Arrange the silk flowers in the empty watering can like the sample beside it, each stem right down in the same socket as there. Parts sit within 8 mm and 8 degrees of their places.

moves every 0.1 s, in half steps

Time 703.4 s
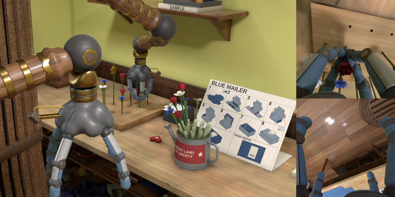C520 R466624462500600500549500587196t500390679i609500679m500609679r391500679e375572413 L491682757500600498524498403004t500511680i513500680m500487680r487500679e515574665

Lt500499499i494500499m500501499r506500499
Lt500497498i496500498m500504498r503500498
Lt500494496i493500495m499509495r507500495
Lt500491495i490500493m499513493r511500493
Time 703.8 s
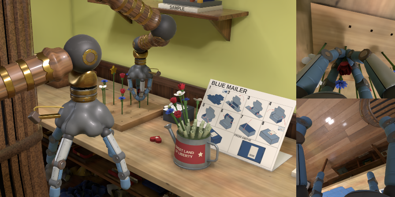C520 R466624462500600500549500587196t500390679i609500679m500609679r391500679e375572413 L491682757500600497524498403001t500509679i510500679m500488679r489500679e515574665

Lt500493496i492500495m499510495r509500495
L498496498
L498488500t500494497
L498480500i493500496
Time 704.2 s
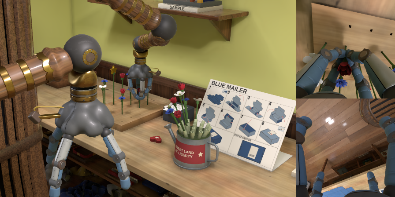C520 R466624462500600500549500587196t500390679i609500679m500609679r391500679e375572413 L491681757500600498524498403000t500509679i510500679m500489679r490500679e515573665

L498468500
L496460501
L496456501
L496458499e516478497
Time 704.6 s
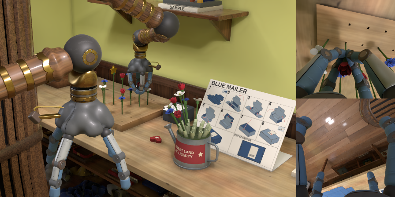C520 R466624462500600500549500587196t500390679i609500679m500609679r391500679e375572413 L490672757500600498524498403000t500509679i510500679m500489679r490500679e517571664

L498474498
L498490498
hold
hold
L503488493502508500500
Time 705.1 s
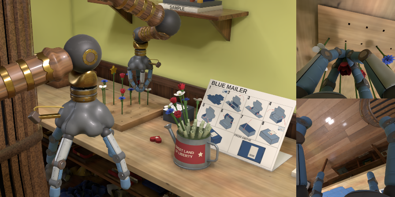C520 R466624462500600500549500587196t500390679i609500679m500609679r391500679e375572413 L490670757500600498524498403000t500509679i510500679m500489679r490500679e519568664

L510476481506516499500
L527466455506524499500
L541464432506530501500
L553466421505532503500m499510494r510500494e539496397
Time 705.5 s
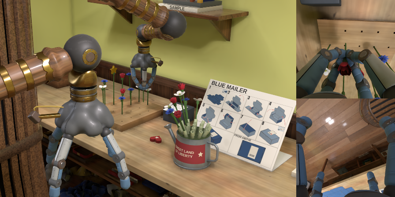C520 R466624462500600500549500587196t500390679i609500679m500609679r391500679e375572413 L497664748501600502507502400000t500509679i510500679m500489679r490500679e525569650

L556468416503532503500t500493496i492500496m499511494r511500494e535492396
L558470416501530504500t500492496i490499495m499512493r512500493e527494396
L558472416499530506500t500492495i490499494e521496397
L560474416497532507500m499513493r512500493e515494399
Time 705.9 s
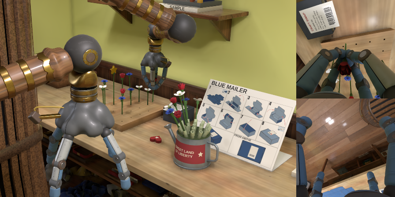C520 R466624462500600500549500587196t500390679i609500679m500609679r391500679e375572413 L510658730498600505483504402000t500508679i510500679m500489679r490500678e531567627

L560474416497532507500i490500494e509492402
L561474415497530507500e504490405
L561476415496530509500e501490410
L562478417494532510500e496490417
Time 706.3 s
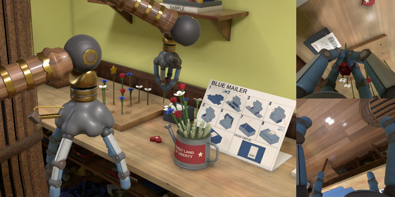C520 R466624462500600500549500587196t500390679i609500679m500609679r391500679e375572413 L523652711493600504459501409000t500509679i510500679m500489679r490500678e532566606

L562478417493532508500e493490422
L562478417493532508500e493486428
L562480417492530510500t500494497i494499497m499509495r509500495e494484434
L564480419492530510500e494484442
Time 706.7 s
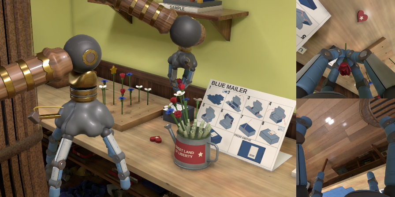C520 R466624461500600500549500587196t500390679i609500679m500609679r391500679e375572413 L537648693487599502439494421000t500509679i510500679m500489679r490500678e531563590

L566480418490532508500e493484450
L566480418486530509500e496480462
L565482421484530512500e500478473
L564484425482530512500e506476489
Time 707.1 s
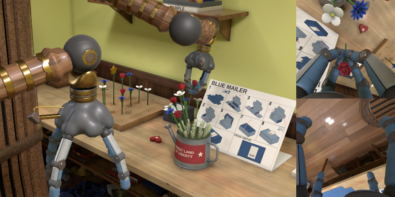C520 R466624461500600500549500587196t500390679i609500679m500609679r391500679e375572413 L552644674479598497423482439000t500509679i511500679m500489679r490500678e530559580

L562486427478528511500e511476502
L557490432476524511500i492500496m499510494r511499494e516476515
L552494438474522512500t499492496i491500495m499512493r512499493e518478527
L543498442472522512500t499492495i490500494m498513492r513499492e518482535
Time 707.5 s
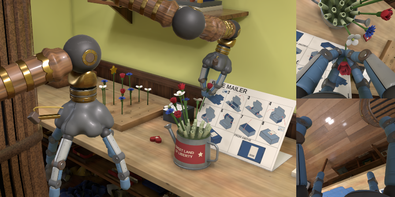C520 R466624461500600500549500587196t500390679i609500679m500609679r391500679e375572413 L565642658468594486415465460000t500509679i511500679m500489679r490500678e532554582

L532502448470518511500t499492495
L520508459470514511500
L512510469472512510500t499492496
L502512481477508507500e512496546
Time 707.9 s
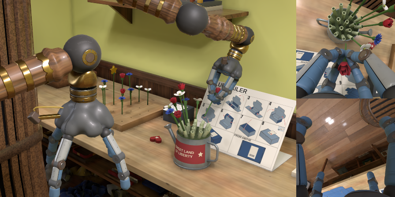C520 R466624461500600500549500587196t500390679i609500679m500609679r391500679e375572413 L570643648457586471415451480000t500509679i510500679m500489679r490500678e535553592

L496510491482504504500t499493497i492499496m499511494r511500494e512490538
L497504495490502502500t499494497i494499497m499510495r510500495e507494525
L498500498m499509495r509500495
hold
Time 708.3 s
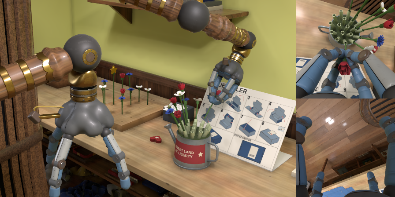C520 R466624462500600500549500587196t500390679i609500679m500609679r391500679e375572413 L570644646454582466416447486000t500509679i511500679m500489679r490500679e537551597

L496498501500500498500
hold
hold
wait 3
L496496499
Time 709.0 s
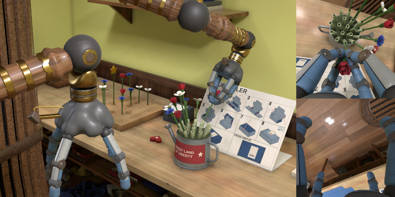C520 R466624461500600500549500587196t500390679i609500679m500609679r391500679e375572413 L570644646455582466416448486000t500509679i511500679m500489679r490500678e537551597

hold
hold
L498498500
hold
L496502501
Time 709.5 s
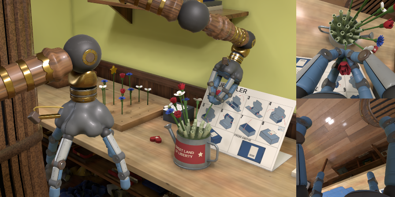C520 R466624461500600500549500587196t500390679i609500679m500609679r391500679e375572413 L570644646455582466416448486000t500509679i511500679m500489679r490500678e537551597

L494506499
L493510497500498498500i494500497r510499494
L493512495
L491512496
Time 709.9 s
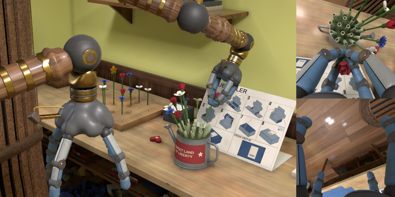C520 R466624461500600500549500587196t500390679i609500679m500609679r391500679e375572413 L569647646456583465416448485000t500509679i511500679m501489679r491500678e536552596

L491508496
L489506496
L485506495
L481506496
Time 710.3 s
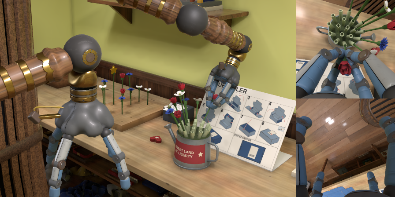C520 R466624461500600500549500587196t500390679i609500679m500609679r391500679e375572413 L567649645456583465416448485000t500509679i511500679m501489679r491500678e536554594

L481506496
L483508496
L487512495
L491510496
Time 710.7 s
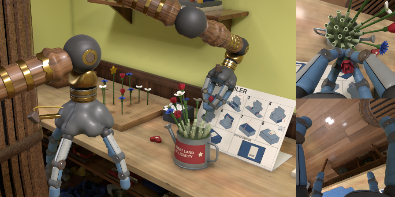C520 R466624461500600500549500587196t500390679i609500679m500609679r391500679e375572413 L564651643456583465416449485000t500509679i511500679m501489679r491500678e534556592

L496504499
hold
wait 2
Lt500497498i497500498m499505497r505500497
Lt500500499i499500500m500501500r501500500
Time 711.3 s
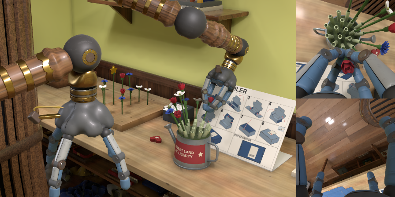C520 R466624461500600500549500587196t500390679i609500679m500609679r391500679e375572413 L564652643456583465416448485002t500510679i511500679m501489679r490500679e534556592

Lt500501500i501500500m500499500r499500500
Lt500501500i502500500m500498500r499500500
Lt500502500i502500499m500498499r498500499
Lt500503500i503500500m500497500r497500500
Lt500509500i508500500m500492500r491500500
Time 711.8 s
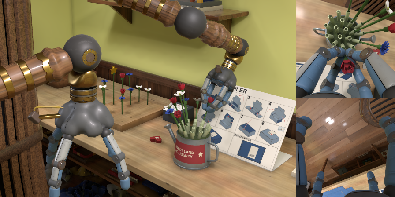C520 R466624461500600500549500587196t500390679i609500679m500609679r391500679e375572413 L564652643456583465416448485008t500513680i514500679m501486679r487500679e534556592

Lt500514500i512500500m499487500r486500500
Lt500515500i514500500m499486500r485500500
Lt500509499i510500500m499491500r490500500
Lr495500501
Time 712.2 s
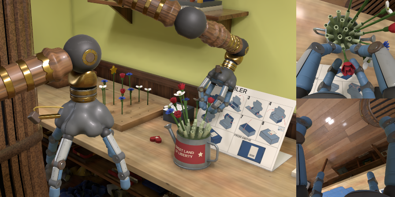C520 R466624461500600500549500587196t500390679i609500679m500609679r391500679e375572413 L564652643456583465416448485036t500528679i528500679m500472679r472500678e534556592

Li502500500
Lm500499500
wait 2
L514498491e506492509
L533498483
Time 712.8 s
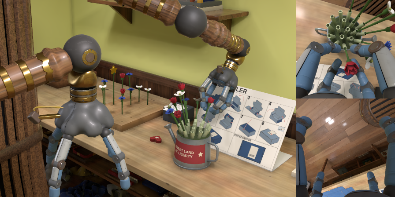C520 R466624461500600500549500587196t500390679i609500679m500609679r391500679e375572413 L566652642456582465416448485038t500528679i529500679m500471679r471500679e535555593

L542496479
L544494478
L543490481503500497500
L540482487509498496500t500501500i501500500m500499500r499500500
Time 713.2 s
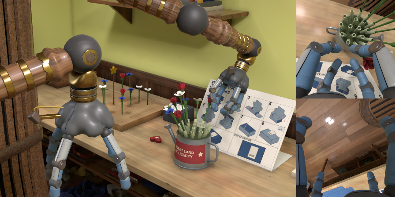C520 R466624462500600500549500587196t500390679i609500679m500609679r391500679e375572413 L576650638456583467415449484038t500528679i529500679m500471679r471500679e536554595

L528456506517494492500e508468478
L511432530520490489500t500502500m500499500
L485426546520486488500i501500500r499500500
L461436556520486489500i501500500m500499500r499500500
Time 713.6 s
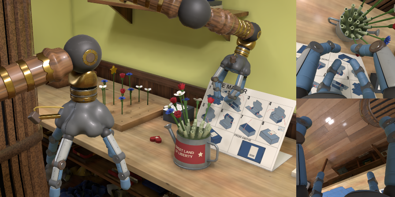C520 R466624461500600500549500587196t500390679i609500679m500609679r391500679e375572413 L577637645465591476414459470041t500530679i530500679m500470679r470500679e536547588

L439450558518486490500r499500500
L423464562516486490500t500501500i501500500m500498500r499500500e490494463
L413474564514486491500m500499500r499500500e493498475
L411480562512486491500i501500500m500499500r499500500e492506483
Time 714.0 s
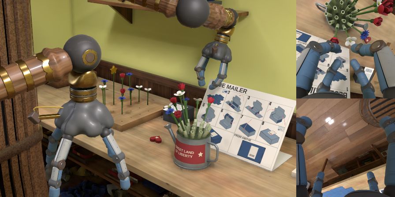C520 R466624461500600500549500587196t500390679i609500679m500609679r391500679e375572413 L561630659476596483415471456043t500531679i531500679m500469679r469500679e534545579

L409486561510486492500i501500500r499500500e494512493
L409490563510486492500e499510506
L409494563509484494500
L412496564507484494500t500501500i501500500m500499500r499500500
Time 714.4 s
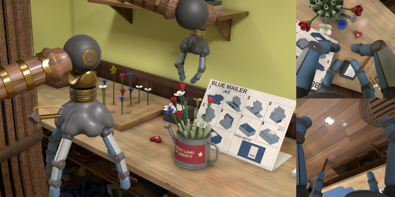C520 R466624461500600500549500587196t500390679i609500679m500609679r391500679e375572413 L542628673484598488419480445043t500531679i532500679m500469679r469500679e534547580

L412498564507486492500e507512531
L412498564507486492500e508510539
L412498564505484493500e509516549
L412500564505484493500e510514555
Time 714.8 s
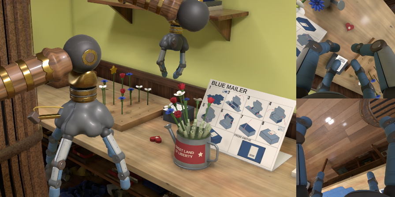C520 R466624461500600500549500587196t500390679i609500679m500609679r391500679e375572413 L523628687492599490425487435045t500532679i532500679m500468679r468500679e536549590

L412502564505484493500e509512561
L412502564505484493500e507516568
L412502564505484493500e504516577
L412502564505486493500e502514584
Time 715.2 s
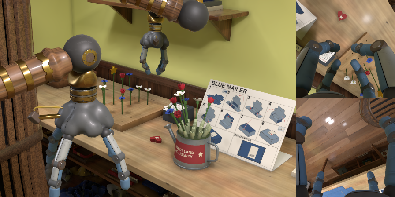C520 R466624461500600500549500587196t500390679i609500679m500609679r391500679e375572413 L505629701499600493433494426045t500532679i532500679m500468679r468500679e538552606

L413504564505486493500e499512588
L412506564503484493500e494514593
L412506564503484493500e488514597
L414506566502484491500e483512602
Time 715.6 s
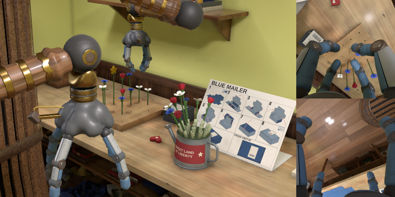C520 R466624462500600500549500587196t500390679i609500679m500609679r391500679e375572413 L486630716505600494442499419045t500532679i532500679m500468679r468500679e536555629

L413508564502484491500e477510603
L412508564503484493500e469510603
L412510564503484493500e463510602
L416514565501486494500e456508601
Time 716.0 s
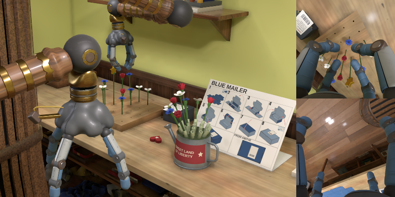C520 R466624462500600500549500587196t500390679i609500679m500609679r391500679e375572413 L467633730512599496452502412045t500532679i532500679m500468679r468500679e529557654

L418516567501484494500e450506599
L421520568501484494500e445506596
L426528567501484494500e441508588
L434534565501486494500e439508579
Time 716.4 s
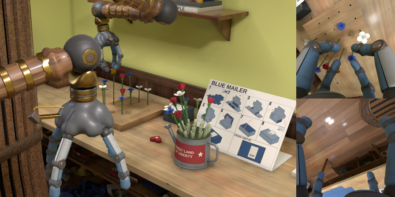C520 R466624462500600500549500587196t500390679i609500679m500609679r391500679e375573413 L451639745517598496463503407045t500532679i532500679m500468679r468500679e516559676

L447538558499488494500e444508563
L461542547497488497500e453510547
L478544531498490498500e467512528
L491540516500494498500
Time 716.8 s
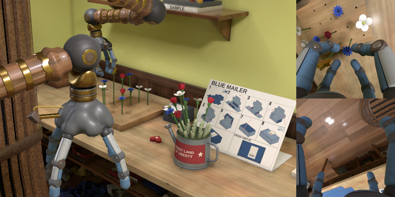C520 R466624462500600500549500587196t500390679i609500679m500609679r391500679e375572413 L444648755520598495470501405045t500532679i532500679m500468679r468500679e505561688

L497522505
L498506500502498500500
L498498498
L498498498500500500500
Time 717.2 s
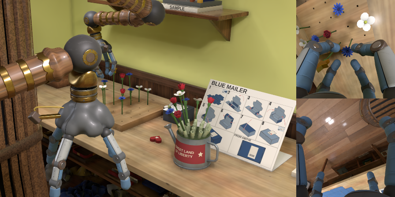C520 R466624462500600500549500587196t500390679i609500679m500609679r391500679e375572413 L444650755521598496472502404045t500532679i532500679m500468679r468500679e504562689

L498500498
L498512498
L498526498
L497538497
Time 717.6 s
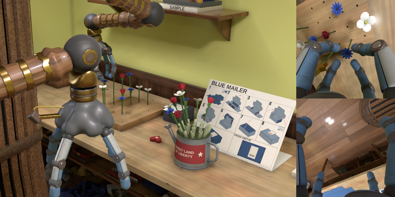C520 R466624462500600500549500587196t500390679i609500679m500609679r391500679e375572413 L444654755521598495471501404045t500532679i532500679m500468679r468500679e503564688

L497546497t500498500i497500500m500503500r503500500e493518495
L497554497i497500499m500503499r504500499e491520496
L497556497t500495498i492500497m500508497r508500497e490524494
L497554497t500496500i496500500m500504500r504500500e490524492
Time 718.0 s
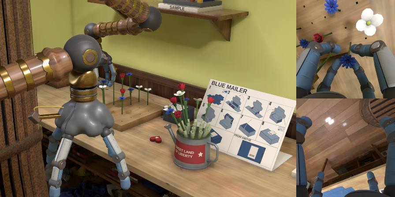C520 R466624462500600500549500587196t500390679i609500679m500609679r391500679e375572413 L444666754521598495471501404036t500529678i527500677m500473677r473500678e501569688

L497550497t500494501i494500501m500505501r505500501e490522492
L497540497t500491501i491500501m500508501r509500501e490518494
L497530497t500489500i490500500m500510500r510500500e495514495
L497516497t500497499i495500498m500505498r506500498e499506496
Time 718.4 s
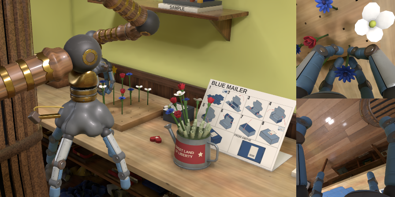C520 R466624462500600500549500587196t500390679i609500679m500609679r391500679e375572413 L444675754521598495471501404018t500518679i519500679m500481679r482500679e498573687

Lt500499500i498500500m500501500r502500500
Lt500500501m501500500r501500500
Lt500496499i496500499m500504499r505500499
Lt500498500i498500500m500501501r502500500
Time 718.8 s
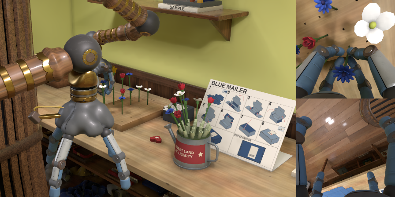C520 R466624462500600500549500587196t500390679i609500679m500609679r391500679e375572413 L444675754521598496471502404014t500517678i516500678m500483678r485500678e498573687

Lt500495500i496500500m500503501r504500500
Li497500501m500503501r503500501
Lt500495500i496500500m500505500r504500500
Lt500495500i495500500m500506500r505500500
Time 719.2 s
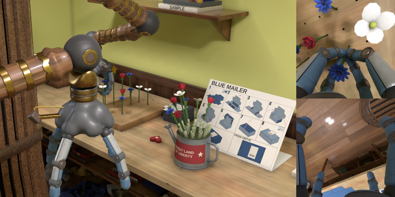C520 R466624462500600500549500587196t500390679i609500679m500609679r391500679e375572413 L444675754521598496471502404007t500513679i513500679m500486679r488500679e498573687

Lt500495500i495500500m500506500r506500500
Lt500494499i494500499m500506499r506500499
Lt500498498i497500498m500503498r503500498
L498490500t500495497i492500495m500508495r507500495
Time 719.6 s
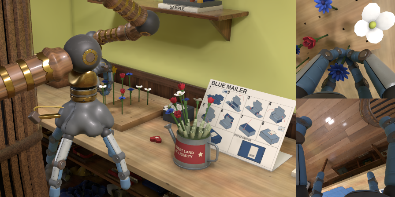C520 R466624462500600500549500587196t500390679i609500679m500609679r391500679e375572413 L444675754521598496471502404002t500510679i512500680m500488680r489500680e498573687

L498480500t500492495i488500492m500512492r512500492
L498468500t500491495i487500492m500513492r514500492
L496460499r513500493
L498456498
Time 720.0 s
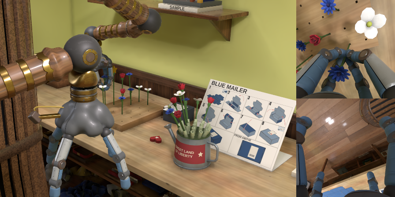C520 R466624462500600500549500587196t500390679i609500679m500609679r391500679e375572413 L444668754520598496471502404000t500509679i510500679m500489679r491500679e500571686

L498458500e513480503
L498474500e507484505
hold
hold
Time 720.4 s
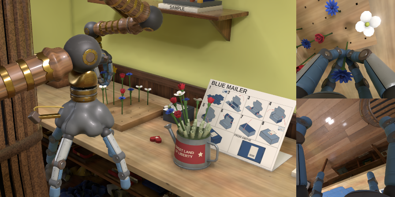C520 R466624462500600500549500587196t500390679i609500679m500609679r391500679e375572413 L444663754521598496471502404000t500509679i510500678m500489679r491500679e501568687

hold
L499476496500502500500
L504452489500504502500
L513438477503506503500e538478475
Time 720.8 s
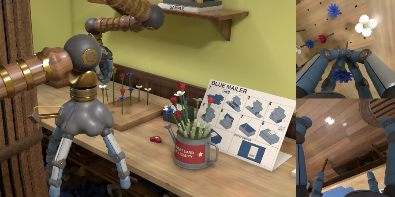C520 R466624462500600500549500587196t500390679i609500679m500609679r391500679e375572413 L445657752519598496469502405000t500509679i510500678m500489679r491500679e504567686

L521436463501508504500e548476465
L532438448499510504500e555480451
L540440438499510506500e560482436
L549444434499512506500e563484423
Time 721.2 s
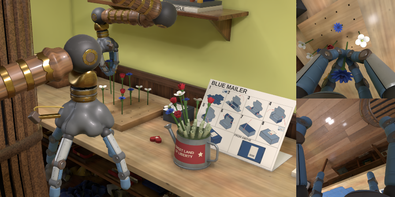C520 R466624462500600500549500587196t500390679i609500679m500609679r391500679e375572413 L453643741515599496463502407000t500509679i510500678m500489679r491500679e516562675

L557448430497514507500e561484415
L562452429495514507500i489499494r513500492e558484408
L564456429495514507500e555482402
L566460428495514507500e548482400
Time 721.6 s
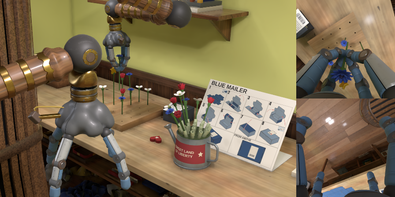C520 R466624462500600500549500587196t500390679i609500679m500609679r391500679e375572413 L467633725509599493453498412000t500509679i510500679m500489679r491500679e528558655

L568462428495516507500e543482395
L569462430495516507500e536484392
L569464430493516508500e532482391
L568466428493516508500e524478393
